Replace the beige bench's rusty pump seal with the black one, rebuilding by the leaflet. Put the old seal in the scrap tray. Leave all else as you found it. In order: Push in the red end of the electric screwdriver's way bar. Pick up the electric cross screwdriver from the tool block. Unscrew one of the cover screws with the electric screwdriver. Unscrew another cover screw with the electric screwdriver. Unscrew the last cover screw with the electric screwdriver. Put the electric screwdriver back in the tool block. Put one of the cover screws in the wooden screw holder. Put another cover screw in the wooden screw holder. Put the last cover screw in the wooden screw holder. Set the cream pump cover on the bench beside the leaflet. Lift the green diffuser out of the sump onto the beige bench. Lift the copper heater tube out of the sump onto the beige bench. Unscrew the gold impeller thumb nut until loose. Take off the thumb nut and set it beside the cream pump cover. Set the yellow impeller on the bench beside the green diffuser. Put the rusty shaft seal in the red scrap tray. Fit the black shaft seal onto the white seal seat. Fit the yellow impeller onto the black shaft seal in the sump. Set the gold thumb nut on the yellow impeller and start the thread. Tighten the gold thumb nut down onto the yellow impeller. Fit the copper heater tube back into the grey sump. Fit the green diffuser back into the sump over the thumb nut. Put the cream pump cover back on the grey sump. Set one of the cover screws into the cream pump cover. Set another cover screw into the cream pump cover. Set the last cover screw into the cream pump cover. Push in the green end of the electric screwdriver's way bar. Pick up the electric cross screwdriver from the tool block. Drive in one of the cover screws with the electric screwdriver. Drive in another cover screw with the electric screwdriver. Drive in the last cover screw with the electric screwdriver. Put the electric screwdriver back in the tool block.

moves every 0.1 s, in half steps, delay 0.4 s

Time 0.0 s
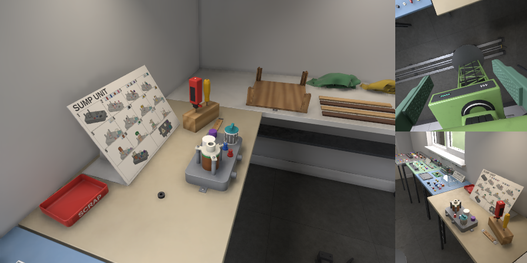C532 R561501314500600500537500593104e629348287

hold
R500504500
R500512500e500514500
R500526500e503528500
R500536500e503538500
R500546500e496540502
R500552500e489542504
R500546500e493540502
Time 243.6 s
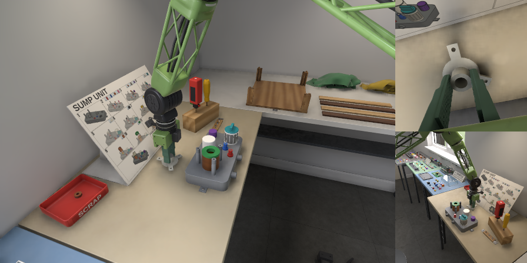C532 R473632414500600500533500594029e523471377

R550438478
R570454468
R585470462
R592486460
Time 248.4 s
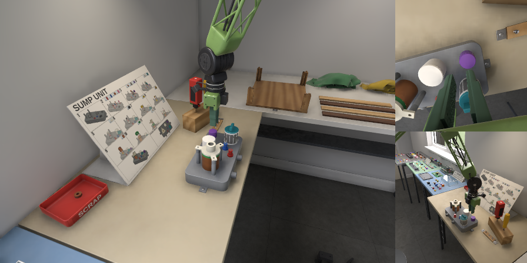C532 R514613440500600499534501594019e555452392

R510544576
R506546551
R501540521
R499522504
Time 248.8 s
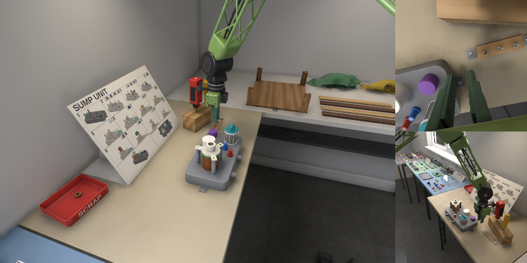C532 R517621460500600499534501594019e557464405

hold
hold
R500500500
hold
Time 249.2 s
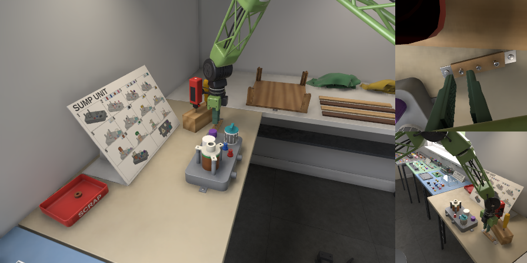C532 R518630472500600500534501594019e558475413

hold
hold
R500510500500498500500
R500520500
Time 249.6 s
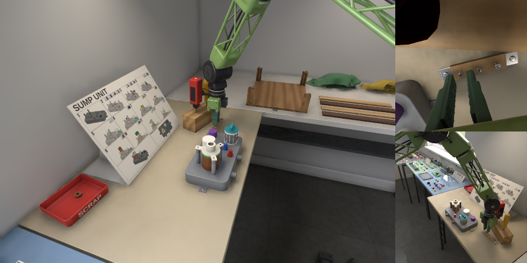C532 R518631472500600500534500594019e557476414

R500520500
R500516500
hold
hold
R501500498500500500481
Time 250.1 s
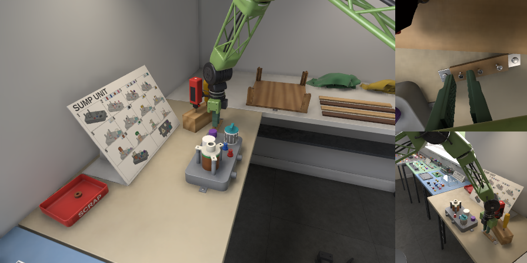C532 R518634472500600500533500594019e557478414

hold
hold
hold
hold
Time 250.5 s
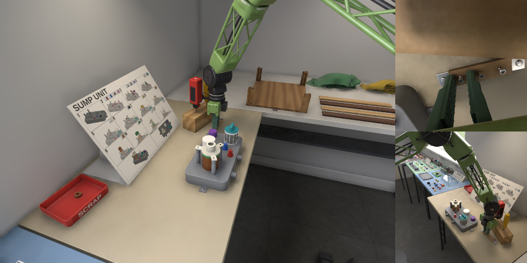C532 R518636472500600500533500594019e557479415

hold
hold
hold
R500480500
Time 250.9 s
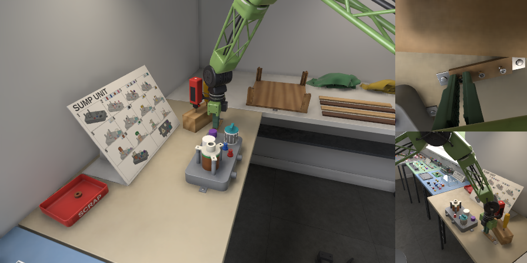C532 R518636472500600500533500594008e557479415

R500458497
R499438484
R496432469
R495442441
R493458418
R491466410
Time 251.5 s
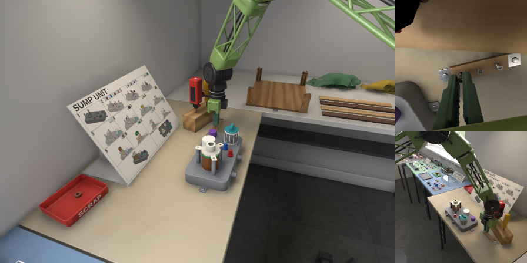C532 R518631471500600500533500594008e557476413

R492468405498500499500
R492468405
R491468407
R493468408
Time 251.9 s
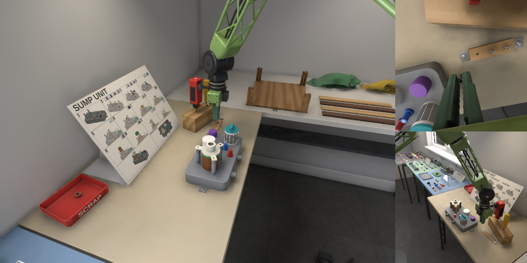C532 R517619459499600500533500594008e558462404

R492468405
R491468407
R491468407
R494468407
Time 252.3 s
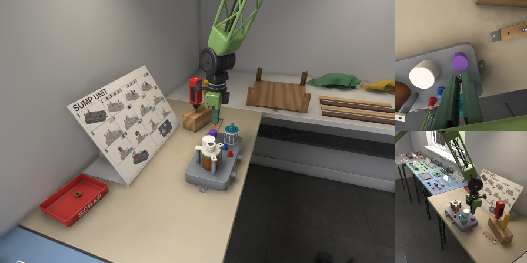C532 R515612438500600500533500594008e555451391

R494468407
R491468407
R491474410
R494498419
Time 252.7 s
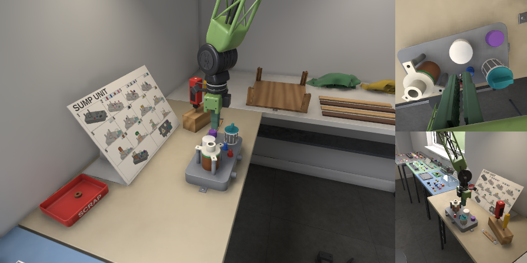C532 R514605417500600500533500594008e554440377

R495526435
R495542464
R500540487
R501524498
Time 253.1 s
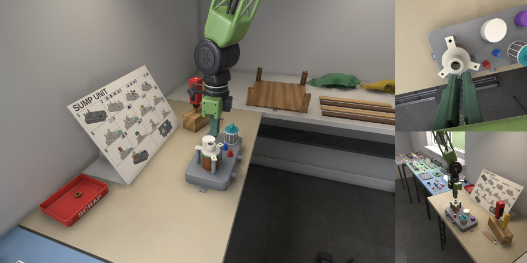C532 R512598397500600500533500594008e553432363

hold
hold
hold
hold
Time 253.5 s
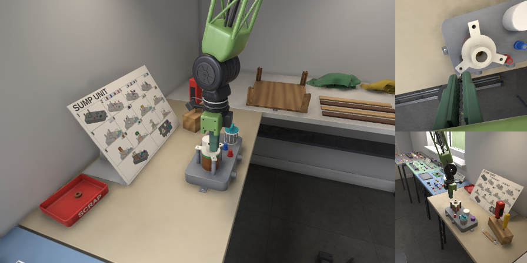C532 R512605387500600500533500594008e547435361

hold
hold
R500510500497500500500
R498520499496500502500
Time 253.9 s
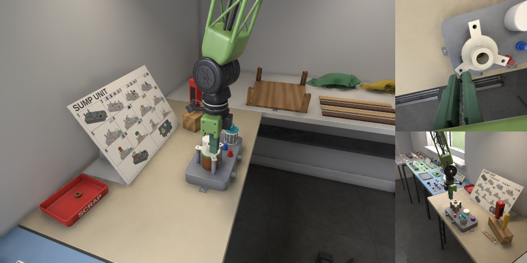C532 R512606387500600500533500594008e546435361

R498520499496500502500
R501514498
R502510501
R500508500
R500508500
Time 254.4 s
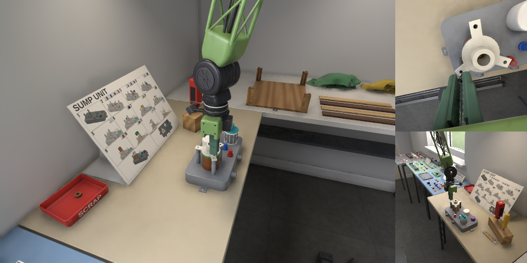C532 R511608387499600498533502594008e545437363

R500510500
hold
hold
R500500500
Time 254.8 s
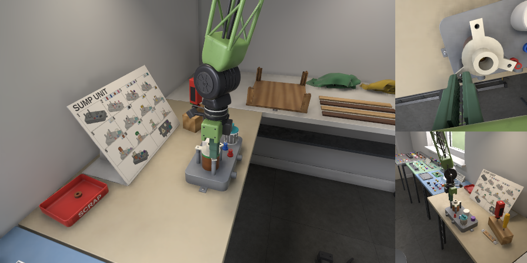C532 R511611387499600497533503594008e544439364

hold
R500500500500500500511
hold
hold
